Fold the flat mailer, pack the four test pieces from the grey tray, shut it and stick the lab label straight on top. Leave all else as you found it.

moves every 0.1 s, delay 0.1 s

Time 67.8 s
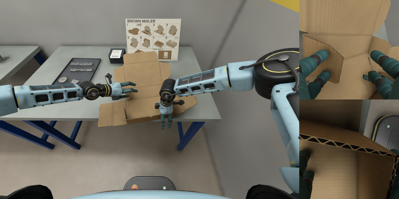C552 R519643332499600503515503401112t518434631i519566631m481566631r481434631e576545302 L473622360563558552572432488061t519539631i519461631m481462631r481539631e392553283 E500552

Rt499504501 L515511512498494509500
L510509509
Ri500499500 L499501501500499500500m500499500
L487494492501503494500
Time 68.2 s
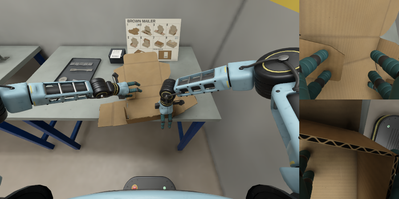C552 R519643332499600503515503401112t518434631i519567631m481566631r481434631e576545302 L477626364555564553579439493061t519539631i519461631m481463631r481539631e396557287 E500552

L479488487502505489500m500498500e482485486
L473489488502506488500e475506474
L470491490503505487500m500498500e472530464
L469494491503506487500e473545458
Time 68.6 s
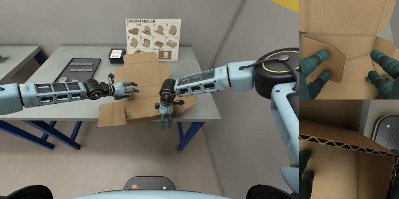C552 R519643332499600503515503401112t518434631i519566631m481566631r481434631e576545302 L474624361560561552574434490061t519539631i519461631m481462631r481539631e392555283 E500552

L462494489503507486500
Rt500504502 L454494488503507486500
Ri500501500 L458494490503505488500
L472495493
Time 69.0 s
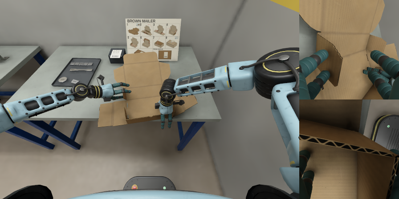C552 R519643332499600503515503401112t518434631i519566631m481566631r481434631e576545302 L462622358572550548563424484061t519539631i519461631m481461631r481539631e384568270 E500552

hold
hold
hold
Ri500499500
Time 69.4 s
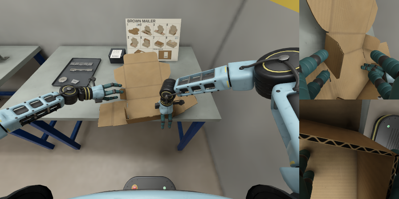C552 R519643332499600503515503401112t519434631i519567631m481566631r481434631e576545302 L455620356577544547557420481061t519539631i519461631m481461631r481539631e382571265 E500552

Rt499504501m500501500
hold
hold
Rm500499500 L501499500
hold
Rt499503502
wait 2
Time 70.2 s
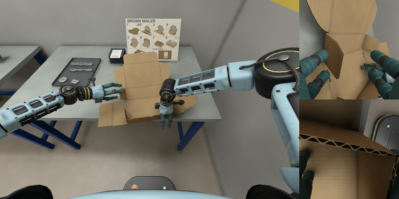C552 R519643332499600503515503401112t519434631i519566631m481566631r481434631e576545302 L455620356577543547557420481061t519539631i519461631m481461631r481539631e382571265 E500552

L500499501498500499500
L497493507489500494500
L494486514478499488500
Rt498504501 L491480520470498484500
L490477522466497481500
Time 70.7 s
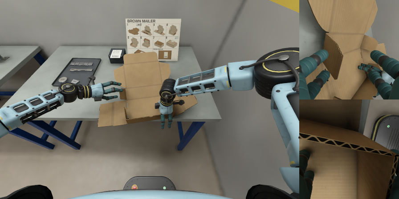C552 R519643332499600503515503401112t519434631i519566631m481566631r481434631e576545302 L454619358579543544553416488061t519539631i519461631m481461631r481539631e383571267 E500552

L493477523465497480500
L498479522467497480500
Rm500499501 L513486519478498482500
L527494514489498485500
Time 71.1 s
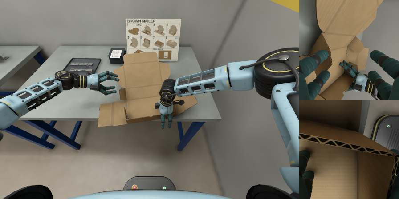C552 R519643332499600503515503401112t518434631i519566631m481566631r481434631e576545302 L452612365587539530533409523061t519539631i519461631m481461631r481539631e388571275 E500552

Rt499503501 L536503505498498489500
Ri500501501 L536509497502498492500
Ri500501500 L527508487508498496500
L517505480513499499500e489506483
